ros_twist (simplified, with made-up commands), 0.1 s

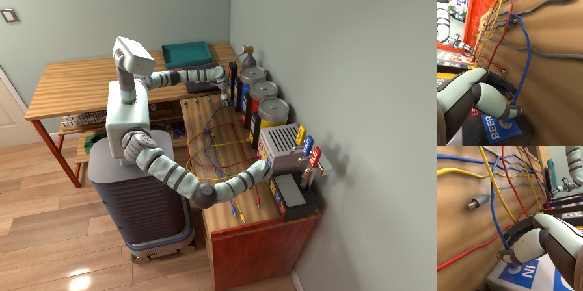R 571 -246 45, 36 1 -93, -22 97 -7, 18, tips 13 24 105, 20 55 105, 5 55 105. L 569 340 49, 37 -2 -93, 22 97 7, 18, tips 12 -24 105, 20 -55 106, 5 -55 105. Base. Camera 212 -991 1114, 15 68 -72, 97 -22 -1

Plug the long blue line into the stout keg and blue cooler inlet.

right_twist: {linear: {x: 0.000, y: 0.000, z: 0.000}, angular: {x: 0.00, y: 0.00, z: 0.00}}
right_gripper: {position: 0.018}
right_thumb: {thumb_x: 0.000, thumb_y: 0.000, thumb_z: 0.000}
right_index: {index_x: 0.000, index_y: 0.000, index_z: 0.000}
right_middle: {middle_x: 0.000, middle_y: 0.000, middle_z: 0.000}
left_twist: {linear: {x: 0.000, y: 0.000, z: 0.000}, angular: {x: 0.00, y: 0.00, z: 0.00}}
left_gripper: {position: 0.018}
left_thumb: {thumb_x: 0.000, thumb_y: 0.000, thumb_z: 0.000}
left_index: {index_x: 0.000, index_y: 0.000, index_z: 0.000}
left_middle: {middle_x: 0.000, middle_y: 0.000, middle_z: 0.000}
cmd_vel: {linear: {x: 0.000, y: 0.000}, angular: {z: 0.00}}
